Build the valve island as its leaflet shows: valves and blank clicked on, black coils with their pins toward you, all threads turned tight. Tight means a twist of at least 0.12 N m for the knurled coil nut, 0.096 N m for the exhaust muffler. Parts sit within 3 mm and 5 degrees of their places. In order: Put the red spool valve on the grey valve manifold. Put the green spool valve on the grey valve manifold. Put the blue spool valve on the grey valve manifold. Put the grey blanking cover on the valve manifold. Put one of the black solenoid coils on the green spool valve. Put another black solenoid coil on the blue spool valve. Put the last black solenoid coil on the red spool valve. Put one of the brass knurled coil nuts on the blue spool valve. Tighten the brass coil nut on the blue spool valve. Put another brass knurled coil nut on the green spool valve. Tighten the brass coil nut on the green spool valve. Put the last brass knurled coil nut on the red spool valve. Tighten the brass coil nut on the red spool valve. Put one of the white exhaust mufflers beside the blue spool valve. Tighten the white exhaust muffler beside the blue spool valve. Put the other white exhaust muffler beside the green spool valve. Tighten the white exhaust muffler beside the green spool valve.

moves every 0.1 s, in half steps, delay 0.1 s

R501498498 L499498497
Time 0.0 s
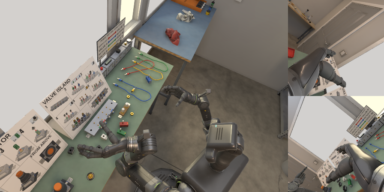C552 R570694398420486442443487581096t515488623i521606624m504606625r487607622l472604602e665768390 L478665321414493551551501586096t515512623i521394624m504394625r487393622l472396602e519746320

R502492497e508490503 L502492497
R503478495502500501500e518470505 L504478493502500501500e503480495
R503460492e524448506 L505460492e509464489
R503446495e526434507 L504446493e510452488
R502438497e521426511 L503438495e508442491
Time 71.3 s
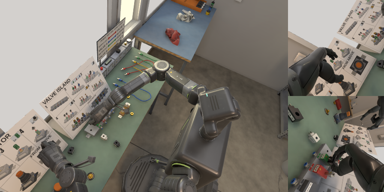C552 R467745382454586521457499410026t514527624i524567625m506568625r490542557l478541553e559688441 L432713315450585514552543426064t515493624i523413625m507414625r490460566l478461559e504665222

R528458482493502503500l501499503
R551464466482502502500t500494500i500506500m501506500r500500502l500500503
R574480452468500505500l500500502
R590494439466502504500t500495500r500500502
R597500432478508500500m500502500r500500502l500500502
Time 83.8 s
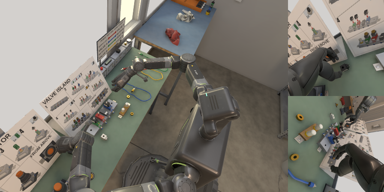C552 R493740442453585524457501410028t515525624i524568625m507569626r490540566l479540559e599685460 L441750338500600500598500479040t515480625i524426626m506426626r490460566l479461560e482670262

L501540498e497520512
L504534498t500495500i500504500m500503500e498516506
L502526497t500490500i500509500m500509500
L501518498t500488500i500513500m500513500
L500508500t500496499i499502499m500502499
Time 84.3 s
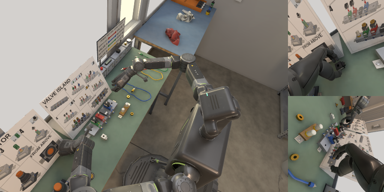C552 R493740442453585524457501410028t515525624i524568625m507569626r490540566l479540559e599685460 L441759338500600500598500478028t515474625i524432626m506431626r490460566l479461560e482674264

Lt501490497i499505498m500504498r500500498l500500498
Lt502482494i498507497m500506496r500500497
Lt502479493i499511497m499510496l501500497
Lt502481494r500500497l501499497
Lr500500497
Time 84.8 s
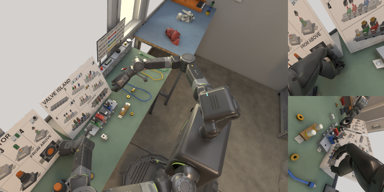C552 R493740442453585524457501410028t515525624i524568625m507569626r490540566l479540559e599685460 L441760338500600500598500478019t515469623i524435625m506435624r490460563l479461557e481674264

Lm500509497r500500497l500500498
Lr500500497l500500498
Ll500500498
Lr500499497l500499498
hold
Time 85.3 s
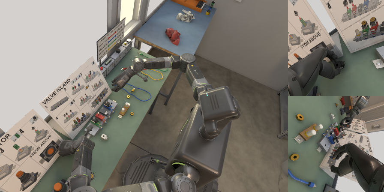C552 R493740442453585524457501410028t515525624i524568625m507569626r490540566l479540559e599685460 L441760338500600500598500478019t515469624i524435625m506435624r491460559l479460553e481674264

Le502510494
Lr499499499l500499498e503532488
Le507550478
R502498497 Le509560475
Lr500498499e511560479
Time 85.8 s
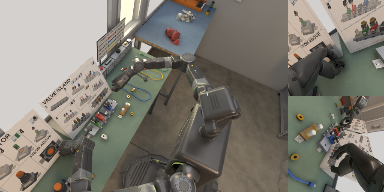C552 R493740441453585524457501410028t515525624i524568625m507569626r490540566l479540559e599685460 L441760338500600500598500478019t515469624i524435625m506435624r490458557l478459551e483682260

Le513560484
Le514558485
L501498498e517560489
Le517558492
Le519558496
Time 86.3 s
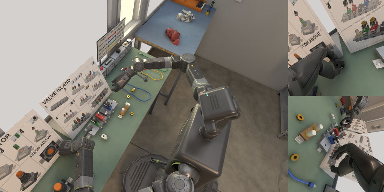C552 R493740442453585524457501410028t515525624i524568625m507569626r490540566l479540559e599685460 L441760338500600500598500478019t515469624i524435625m506435624r490457556l478459551e486697257

Le520558499
Le522558502
Le524560506
Le525560509
Le527558513
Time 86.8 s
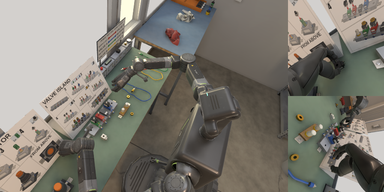C552 R493740442453585524457501410028t515525624i524568625m507569626r490540566l479540559e599685460 L441760338500600500598500478019t515469624i524435625m506435624r490457556l478459551e492712257

Le530558517
Le532558521
Le533558526
L501494498e529550526
L501482498e514526519
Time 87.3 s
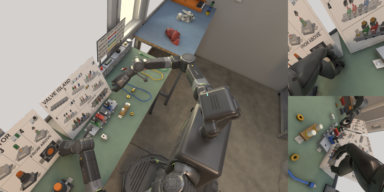C552 R493740442453585524457501410028t515525624i524568625m507569626r490540566l479540559e599685460 L441760338500600501598500478019t515469624i524435625m506435624r490457556l478459551e500726262

L503470499
L502456501
L503446502
L505434508
L512424518504504505500
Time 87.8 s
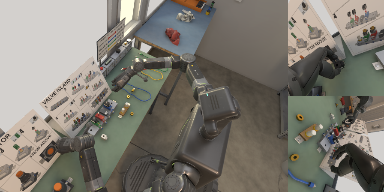C552 R493740441453585524457501410028t515525624i524568625m507569626r490540566l479540559e599685460 L442749339500600500598500478019t515469624i524435625m506435624r490457556l478459551e498724264

L524414532512508518500
L536416547523516531500
L544434557530522546500
L548456562533532552500e531526467
L553476570523542553500e530524469
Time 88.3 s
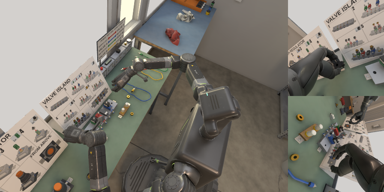C552 R493740442453585524457501410028t515525624i524568625m507569626r490540566l479540559e599685460 L450731353469592524585538464019t515469624i524435625m506435624r490457556l478459551e500726262

L554486575509554549500
L554494583489564538500
L548498581473570528500
L538498574462570511500
L531498563458566499500
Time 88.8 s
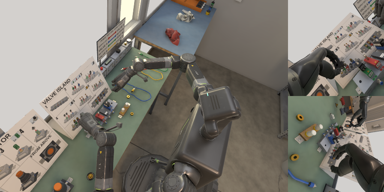C552 R493740442453585524457501410028t515525624i524568625m507569626r490540566l479540559e599685460 L461730372462588530547546424019t515469624i524435625m506435624r490457556l478459551e496721263

L524494551457562489500
L520494546457562482500t501482494i499509498m499510496
L519492544460560477500
L519494544463562476500
L519494544468568477500
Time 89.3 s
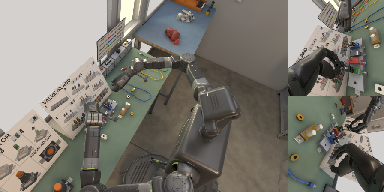C552 R493740442453585524457501410028t515525624i524568625m507569626r490540566l479540559e599685460 L468730385489599508497508400019t514469624i524435625m506435624r490457556l478459551e484701280

L521496542475568479500
L521502537486564484500
L519510526494552491500
L511520512498530496500
L503522502
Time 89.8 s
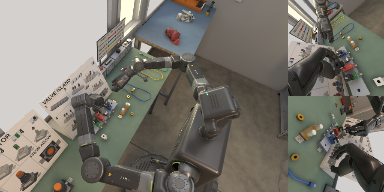C552 R493740442453585524457501410028t515525624i524568625m507569626r490540566l479540559e599685460 L472733392501600500457500410019t514469624i524435625m506435624r490457556l478459551e486697300

hold
L499504497
hold
hold
hold
hold
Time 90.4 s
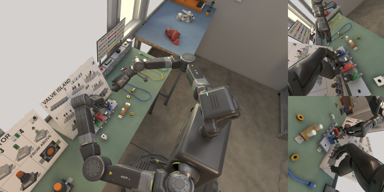C552 R493740442453585524457501410028t515525624i524568625m507569626r490540566l479540559e599685460 L472735392501600500457500410019t514469624i524435625m506435624r490457556l478459551e486698301

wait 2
L499504497
L498512496503500499500
L499516497
L499512497
hold
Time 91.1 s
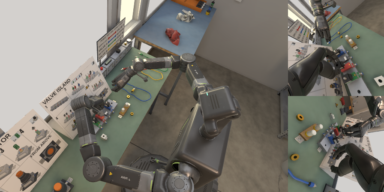C552 R493740442453585524457501410028t515525624i524568625m507569626r490540566l479540559e599685460 L471738392501600501457501410019t514469624i524435625m506435624r490457556l478459551e487699300

L501500498
hold
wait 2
L500508496500498500500
L500520496
L500528496
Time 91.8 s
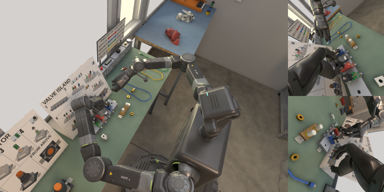C552 R493740442453585524457501410028t515525624i524568625m507569626r490540566l479540559e599685460 L471739392501600501458501409019t514469624i524435625m506435624r490457556l478459551e487701300

L499528497500498500500
L501522498
L502516497
L502508497
hold
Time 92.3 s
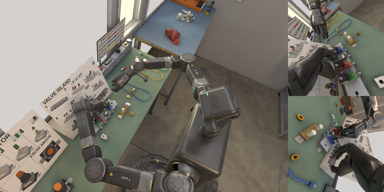C552 R493740442453585524457501410028t515525624i524568625m507569626r490540566l479540559e599685460 L471745392501600501458501409019t514469624i524435625m506435624r490457556l478459551e488703300

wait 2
Lt501491498i499505499m500505498
Lt500501500i500501500m500501500
Li500499500m500499500
Lt500501500i500498500m500499500
Lt500501500i500498500m500498500
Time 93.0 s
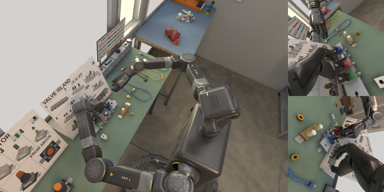C552 R493740442453585524457501410028t515525624i524568625m507569626r490540566l479540559e599685460 L471746392501600501458501409022t514471624i524434625m506434625r490457556l478459551e488703300

Lt500502500i500498500
Lm500499500
hold
L501490498
L501476498t501501500r500502502l500501501
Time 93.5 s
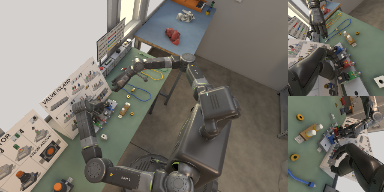C552 R493740442453585524457501410028t515525624i524568625m507569626r490540566l479540559e599685460 L471746392501600501459501409026t514473624i524432625m506432625r490457556l478459551e488703300

L502456497t501502500r500503504l500501503
L502438494r500502506l501502507
L504420486505500503500t501506500i500495500m500495500e483464482
L511406472509500508500t501511500i500489500m500489500r500500503l500500503
L520408454518500516500r500500502l500500502
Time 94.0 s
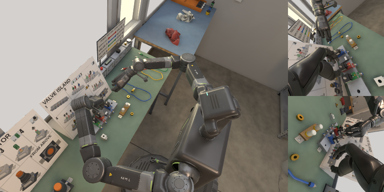C552 R493740442453585523457501410028t515525624i524568625m507569626r490540566l479540559e599685460 L472732390499600503458502409033t515477624i524429626m506429625r490459562l479461557e485697295

L531426434529500528500r500500502l500500502
L536446419537500536500r500500502
L544464402537500536500r500500502
L550478394533500531500r500500502
L553492389519502522500
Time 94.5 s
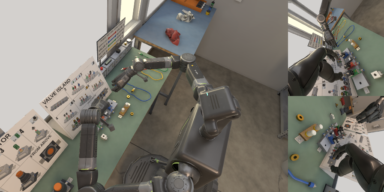C552 R493740441453585524457501410028t515525624i524568625m507569626r490540566l479540559e599685460 L480716370471591530457516411049t515485624i524421626m506421625r490460565l478461559e486700262

L550498394505500510500
L544500407494500501500
L536502423492500497500
L523508446
L515512467498500499500
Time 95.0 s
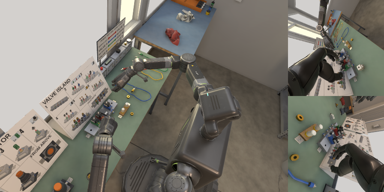C552 R493740441453585524457501410028t515525624i524568625m507569626r490540566l479540559e599685460 L489716350467589531456514411049t515485624i524421626m506421625r490460566l478461559e494698240

L508508484
hold
hold
hold
hold
R501482498
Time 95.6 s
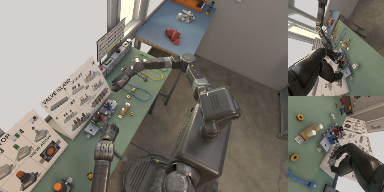C552 R493740441453585524457501410028t515525624i524568625m507569626r490540566l479540559e599685460 L490718347468590530456514411049t515485624i524421626m506421625r490460566l478461559e496698237

R504464498501500498500
R509436497
R518416490
R535402482499500497500
R557406470499500494500
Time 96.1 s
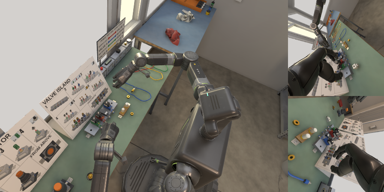C552 R496724440454586524457502410028t515525624i524568625m507569626r490540566l479540559e603679461 L490718347468590530456514411049t515485624i524421626m506421625r490460566l478461559e496698237

R580430461497500493500
R596456455497500493500
R603478452497500491500
R601490451497500491500
R591500454495500492500
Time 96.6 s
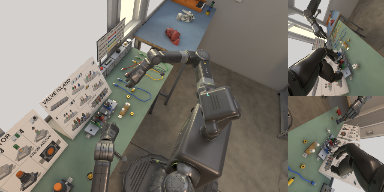C552 R519714429460589522457503410028t515525624i524568625m507569626r490540566l479540559e620675461 L490718347468590531456514411049t515485624i524421626m506421625r490460566l478461559e496698237

R574504462497500493500
R551508473
R531512485498500496500
R514510493
hold
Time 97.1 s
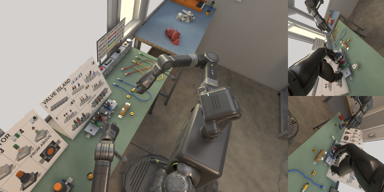C552 R531716423462590521456503410028t515525624i524568625m507569626r490540566l479540559e630675460 L490718347468590530456514411049t515485624i524421626m506421625r490460566l478461559e496698237

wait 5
R498500499
hold
hold
R500498500
hold
B504498500
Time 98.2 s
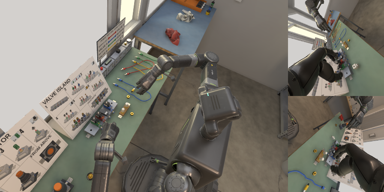C552 R531716423463590521457503410028t515525624i524568625m507569626r490540566l479540559e630675460 L490718347468590530456514411049t515485624i524421626m506421625r490460566l478461559e496698237

B515493501
B529487501
B540482502
B546480502
B544481502
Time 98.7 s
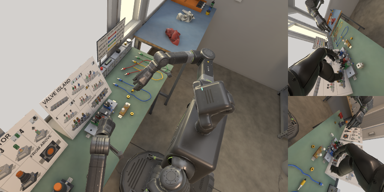C552 R521716434462590521457503410028t515525624i524568625m507569626r490540566l479540559e617675474 L481718358467589530457514411049t515485624i524421626m506421625r490460566l478461559e484698251

B536484501
B523489501
hold
hold
hold
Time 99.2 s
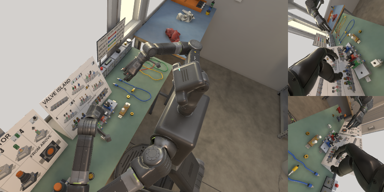C552 R511716446463591520457502410028t515525624i524568625m507569626r490540566l479540559e610675483 L471718369467590530457514411049t515485624i524421626m506421625r490460566l478461559e478698259

hold
hold
hold
hold
hold
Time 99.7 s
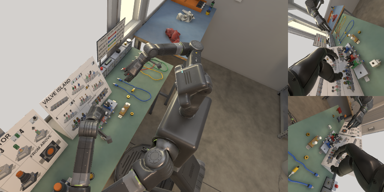C552 R511716445463590520457503410028t515525624i524568625m507569626r490540566l479540559e610675482 L471718369467590530457514411049t515485624i524421626m506421625r490460566l478461559e477698259

hold
R502494497503490495500t500498501i500502501m500502500 L498484496
R502492497507478490500 L491468492499500502500
R504492498511458483500 L467460469495498504500
R508494495515438476500t501500500 L443462444491498506500
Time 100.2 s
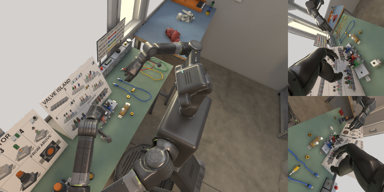C552 R512715445465592519471509405032t514523625i524570626m507571626r490540566l479540559e605675483 L469713366466589529457513411049t515485624i524421626m506421625r490460566l478461559e477695258

R509496494514428471500 L423476424490496508500
R507502493510426466500 L416490420490496508500
R504516493503428462500e392498497 L423500424490496508500
R503538495496432459500e394506491 L436502437490498508500
R504574498492440461500e411526487 L454508456
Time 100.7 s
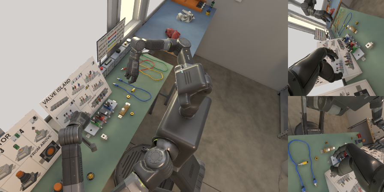C552 R514718443481598509530514406032t515524625i524570626m507571626r490540566l479540559e582675484 L451710349460589521459503409049t515485624i524421626m506421625r490460566l478461559e483689249

R506604499492450468500e424542484 L472512473495500504500
R504610500494466480500e449544486 L489508488
R503598499497482491500e472540489
R503574499499492497500e484530492
R504554498
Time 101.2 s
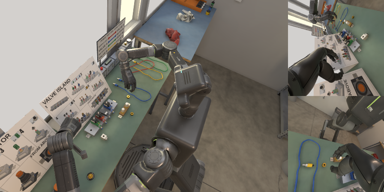C552 R515741443500600500559500420032t515524625i524570626m507571626r490540566l479540559e570685481 L446712344458589519459500409049t515485624i524421626m506421625r490460566l478461559e484689247

R503538499
R503528499500500500500
R502516501
hold
hold
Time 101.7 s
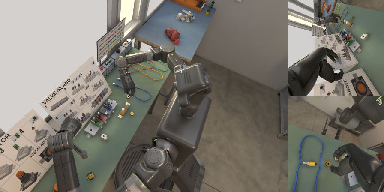C552 R516750443500600500560500420032t515524625i524570626m507571626r490540566l479540559e569688480 L446712344458589519459500409049t515485624i524421626m506421625r490460566l478461559e484689247

hold
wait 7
R503512499 L502498501
R503528499
R501542498500498500500
R501546498
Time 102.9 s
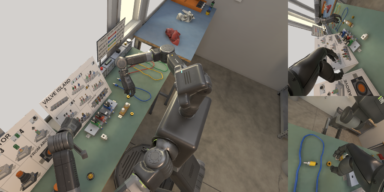C552 R516753443500600500560500420032t515524625i524570626m507571626r490540566l479540559e569690480 L446712344458589519459500409049t515485624i524421626m506421625r490460566l478461559e484689247

R501544498
R503536499t500504500i500495500m500497500 L503498499
R502526501t500509500i500493500m500491500
R502518501t500506500i500493500m500489500
R503508499t500505500i500493500m500494500e496498500
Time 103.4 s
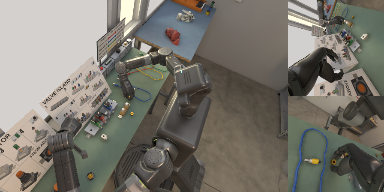C552 R516763443500600500561500421021t515529625i524565626m507565626r490540566l479540559e568694479 L446712344458589519459500409049t515485624i524421626m506421625r490460566l478461559e484689247

Rt500502499i500497499m500499499
Rt500510497i499495498m499497498r500500499
Rt501518494i498493497m499493496r500500497l500500497
Rt502521493i498490497m499490496
Rt502519494r500500497
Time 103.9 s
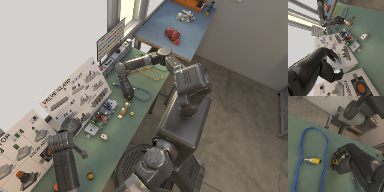C552 R516763443500600500561500421012t515534624i523560625m506562625r490540564l479540557e568693479 L446712344458589519459500409049t515485624i524421626m506421625r490460566l478461559e484689247

Rm500490496r500500497l501501498
Rl501501498
Rt501518493r500500497l501501498
Rr500500497l500500498
hold
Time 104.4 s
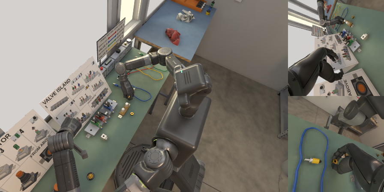C552 R516763442500600500561500421012t515534624i524559625m506561625r490540560l479541554e568693479 L446712344458589519459500409049t515485624i524421626m506421625r490460566l478461559e484689247

R500492500r500501497l500500498
R500480500
R500464500
R501452498r500501499l500501499
R498442496500496500500
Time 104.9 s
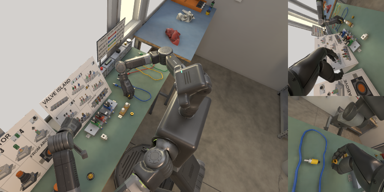C552 R515756442500600500561500421012t515534624i524560625m506562625r490542557l478541551e568691479 L446712344458589519459500409049t515485624i524421626m506421625r490460566l478461559e484689247

R494432494501492503500
R485422486502482508500r500501499e487466501
R474414474505468518500e473458497
R464420460513458528500
R458440454519452536500
